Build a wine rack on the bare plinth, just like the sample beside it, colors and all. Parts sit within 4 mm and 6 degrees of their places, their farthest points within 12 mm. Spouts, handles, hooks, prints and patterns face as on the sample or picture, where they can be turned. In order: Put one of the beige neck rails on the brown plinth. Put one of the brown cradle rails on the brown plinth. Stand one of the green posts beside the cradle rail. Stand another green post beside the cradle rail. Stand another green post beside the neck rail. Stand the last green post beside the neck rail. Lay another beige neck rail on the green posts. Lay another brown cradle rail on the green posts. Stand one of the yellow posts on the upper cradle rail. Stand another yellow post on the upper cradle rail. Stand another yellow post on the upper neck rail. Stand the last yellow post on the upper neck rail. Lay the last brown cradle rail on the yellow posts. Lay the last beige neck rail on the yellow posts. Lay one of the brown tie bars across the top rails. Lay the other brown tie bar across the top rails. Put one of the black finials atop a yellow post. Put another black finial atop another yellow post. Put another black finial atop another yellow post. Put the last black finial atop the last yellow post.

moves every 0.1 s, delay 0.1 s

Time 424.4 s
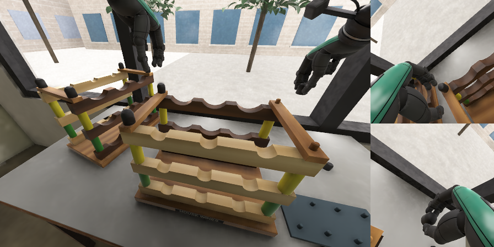C534 R585530343501600500529500596017t515531624i523563626m506563625r490543556l478542551e619514252 L482517344499600500469499405040t515481624i523426625m506426625r490460566l478461559e412508277 E499520

R452488476e492486504
R458500479e493489503
R472507486
R485510493
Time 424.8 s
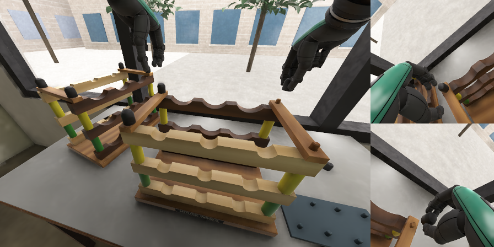C535 R569527335501600500530500596017t515531624i523563626m506563625r490543556l478542551e617509253 L482517344499600500469499405040t515481624i523426625m506426625r490460566l478461559e412508277 E499520

R495506498
hold
hold
hold
R500503499501500502500
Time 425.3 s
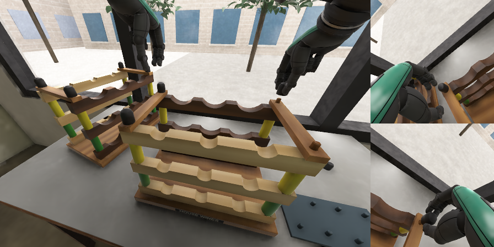C535 R567529334501600499530501596017t515531624i523563626m506563625r490543556l478542551e617509253 L482516344499600500469499405040t515481624i523426625m506426625r490460566l478461559e412508277 E499520

R500506499502500503500
R501508499501500503500
R501507500
R500507500
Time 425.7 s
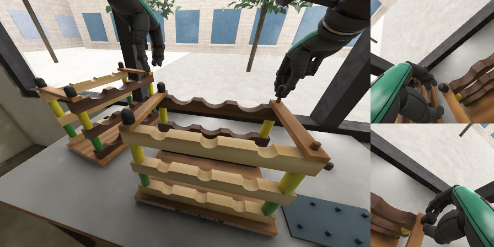C535 R567532333497600501529500596017t515531624i523563626m506563625r490543556l478542551e618512252 L482516344499600500469499405040t515481624i523426625m506426625r490460566l478461559e412508277 E499520

R499505500
R500503500
hold
Rt500515496i499491497m500493498
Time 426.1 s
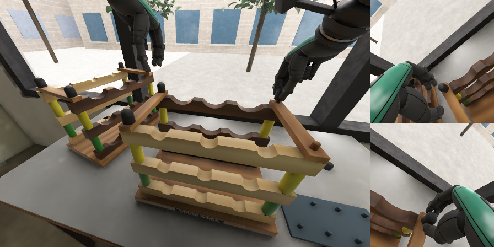C535 R567533334497600501529500596017t515531624i523563626m506563625r490543556l478542551e619512252 L482516344499600500469499405040t515481624i523426625m506426625r490460566l478461559e412508277 E499520

hold
R500501499
R499502498502500500500
R499504498503500501500
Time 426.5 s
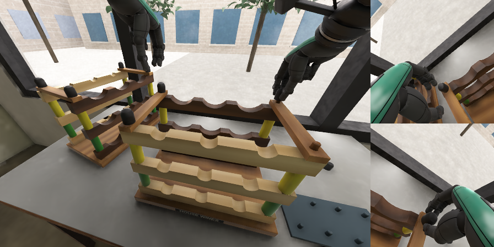C535 R567534333497600501529500596017t514531624i524563625m506563626r490543556l478542551e619512252 L482517344499600500469499405040t515481624i523426625m506426625r490460566l478461559e412508277 E499520

R499506498
R499508499
R499507499
Rt503514495
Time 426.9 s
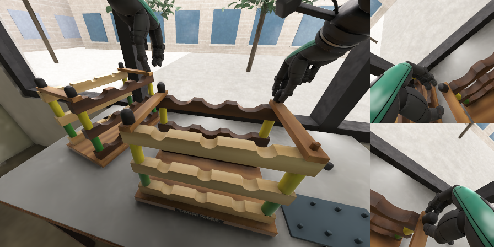C535 R566535333496600504530498596016t514532624i524562625m505563626r490543556l478542551e620514251 L482516344499600500469499405040t515481624i523426625m506426625r490460566l478461559e412508277 E499520

hold
R500504500
Rt502511497i499494498m501494498
R500502500t500504499i499498499m500498499
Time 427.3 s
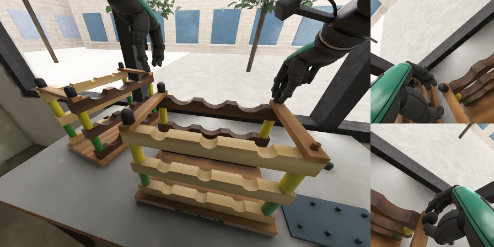C535 R566535333496600504529498596016t514532624i524562625m505563626r490543556l478542551e620514251 L482517344499600500469499405040t515481624i523426625m506426625r490460566l478461559e412508277 E499520

R500500499500500500500t500499500i500501500m500501500
Rt500499500i500501500
Rt500498500i500501500m500502500
R500499500t500498500i500502500m500502500
Rt500496500i500504500m500504500
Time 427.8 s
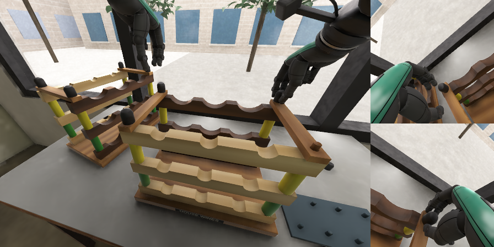C535 R566535333496600504529498596020t514530624i525565625m505565626r490543556l478542551e620514251 L482516344499600500469499405040t515481624i523426625m506426625r490460566l478461559e412508277 E499520

R500496500t500497500
R500493500499500499500r500498502l500499502
R500487500498500497500t501499500i499500500r500499504l501498503
R500484500497500496500i499500500r500498507l501498505
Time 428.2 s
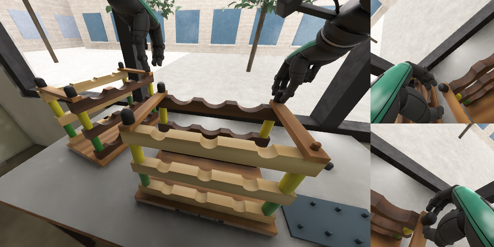C535 R566534333497600503529498596027t514526624i525568625m505569626r490543556l478541551e620513251 L482516344499600500469499405040t515481624i523426625m506426625r490460566l478461559e412508277 E499520

R500485501497500497500m501500499l501499503
R500490501r500500504
R500495500t500499501r500500502l500500502
Rr500500502
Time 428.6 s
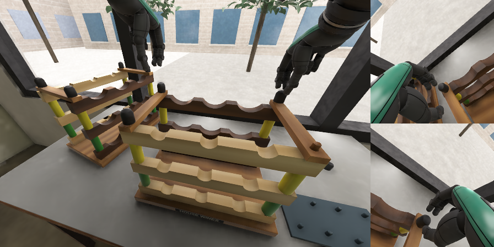C535 R567529333501600500529500596028t515526624i524568625m506569625r490541563l479539556e617510254 L482516344499600500469499405040t515481624i523426625m506426625r490460566l478461559e412508277 E499520

Rr500500502
Rl501500502
Rt500504499i500498500m500498500r500499501
Rt500506499i500492500m500493500
Rt500505500i500489500m500489501
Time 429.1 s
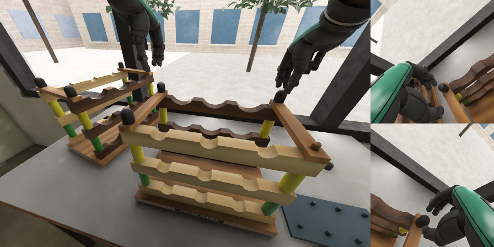C535 R567528333501600500529500596026t515527624i524567625m506568625r490540566l479539559e617510254 L482516344499600500469499405040t515481624i523426625m506426625r490460566l478461559e412508277 E499520

R500501500t500503500i500495500m500496500
R500502500t500503500i500496500m500495500
R500502500t500504500
R500502500
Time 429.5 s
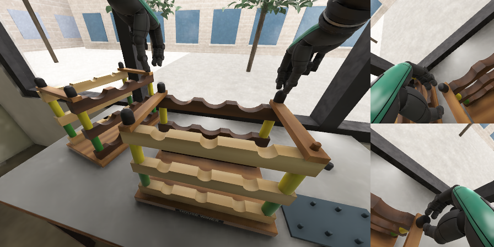C535 R567529333500600500529500596011t515532624i524558626m506558625r490540566l479539559e617510254 L482516344499600500469499405040t515481624i523426625m506426625r490460566l478461559e412508277 E499520

R499505500499501499500e499496499
R499508500t500504499i500497499m500498499e499498500
R499512501498500499500t501508498i499495499m500496499r500500497l500500498
R499517501t501509497i499495498m500496499
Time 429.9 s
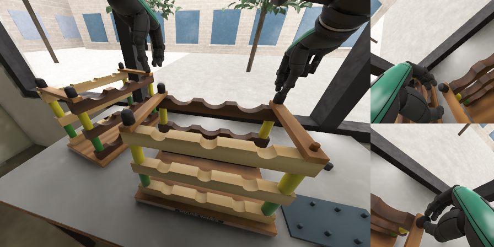C534 R567530334501600499530500595005t515536624i524556625m506555623r490540566l479539559e617509254 L482517344499600500469500405040t515481624i523426625m506426625r490460566l478461559e412508278 E499520

R499517502497499500500t500504499i500498500m500498501r500500497l501500497
R499519501i500499500r500500497
R499519501l500500498
Rr500501498l500501498
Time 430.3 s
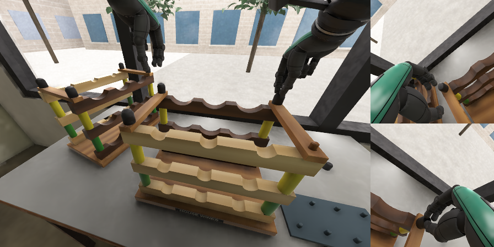C534 R567531335502600499530500595003t515536624i523553625m506555623r490540562l479539556e617510255 L482517344499600500469500405040t515481624i523426625m506426625r490460566l478461559e412508278 E499520

R499519501
hold
Rr500501498 E498500
Rl500500499 E483499
E454498
E418496
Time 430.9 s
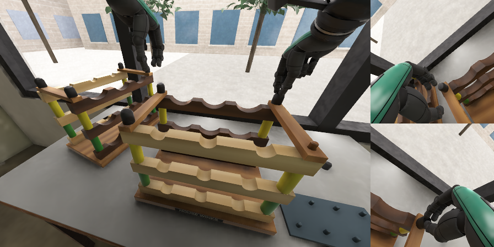C534 R564531336502600499527500596003t515536624i523553625m506555623r490541559l478540554e616510258 L479516343499600500471500404040t515481624i523426625m506426625r490460566l478461559e411508276 E497520

E387495
E368494
E366494
E381494
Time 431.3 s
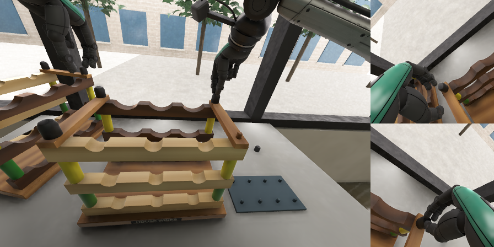C532 R522532351502600500491500600003t515536624i523553625m506555623r490541559l478540553e598511296 L440517327500600500507500400040t515481624i523426625m506426625r490460566l478461559e400509240 E476519

E412496
E448498
hold
hold
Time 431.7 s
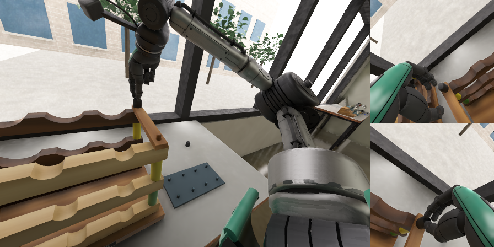C527 R469533348502600500450500587003t515536624i523553625m506555623r490541559l478540553e561512330 L404519292500600499548500412040t515481624i523426625m506426625r490460566l478461559e405510196 E451517

hold
hold
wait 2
R499510500499500499500t501503499i500501500m500499501
R500501500500500500500t500497500i501508501m500506502r500500502l500500502
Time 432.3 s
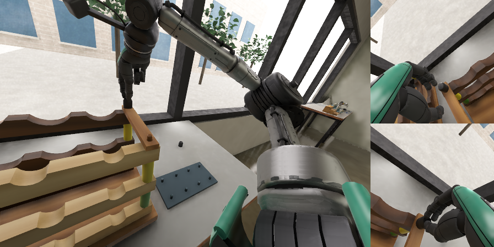C527 R467533347502600500449501586003t515536624i523553625m506555623r490541559l478540553e559512331 L403519290500600499550500413040t515481624i523426625m506426625r490460566l478461559e405510195 E450517

R500500500t500488501i501515501m500515503l500499504
Rt500483501i500517501m500518502r500499506l500499503
Rt500485501i500513500
R501498499t500492500m500506500r500499504l501500502
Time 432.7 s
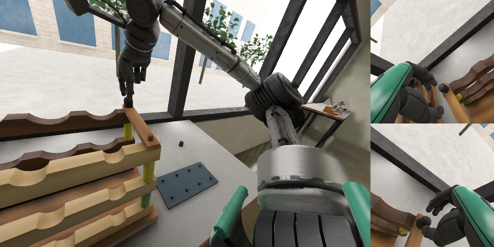C527 R467533346502600501449500586035t515521624i524571626m506572625r490540564l478539557e560512330 L403518290500600499550499413040t515481624i523426625m506426625r490460566l478461559e406510194 E450517

R503495503t500498500i500503500r500500502
R506491508500498500500
R517491520500495500500l500500502
R529494532500492500500l500500501e525512498
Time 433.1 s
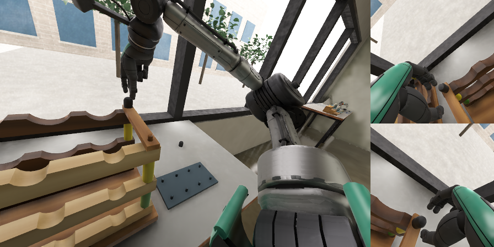C527 R469530348502600501447500585040t515519624i524574625m506574625r490540566l479539559e561512330 L403518290500600499550499413040t515481624i523426625m506426625r490460566l478461559e406510194 E450517

R538505542500488500500
R542517545500483500500
R540532545500482500500
R537541542500483500500
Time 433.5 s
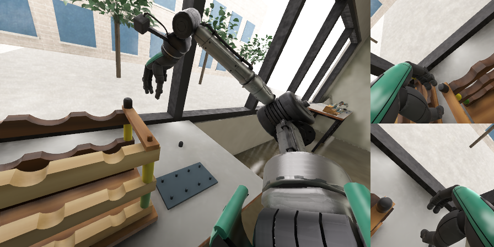C527 R484534365501600501432500574040t515519624i524574626m506574625r490540566l479539559e573521330 L403519290500600499550500413040t515481624i523426625m506426625r490460566l478461559e406510194 E450517

R533548537500485500500
R531551535500486500500
R530553533500486500500
R529555532500486500500
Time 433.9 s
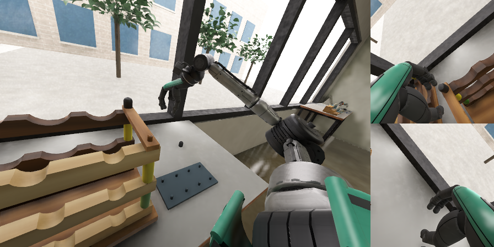C527 R497553380501600500418501558040t515519624i524574626m506574625r490540566l479539559e584533326 L403519290500600499550499413040t515481624i523426625m506426625r490460566l478461559e406510194 E450517

R528555531500486500500
R527555530500486500500
R527555530501487500500
R527555530501488500500
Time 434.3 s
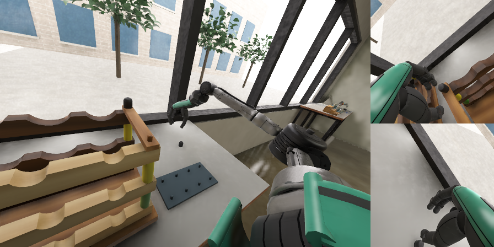C527 R509576393501600500409501541040t515519624i524574626m506574625r490540566l479539559e587538324 L403519290500600499550499413040t515481624i523426625m506426625r490460566l478461559e406510194 E450517

R524550527500490500500
R520544522500491501500
R512532514501493500500
R506521508501495500500e492497506
